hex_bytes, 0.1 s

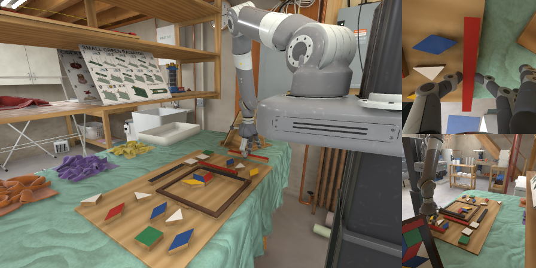R 251 399 1059, 3 100 5, 56 -6 82, 24, tips 0 -25 175, 30 112 167, 0 22 178, -30 114 166. Base. Camera 1259, 0 26 97, 100 2 0

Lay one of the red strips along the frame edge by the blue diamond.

86474D7BB7FB80E73BF20800800800800800800800800800800800800800800800
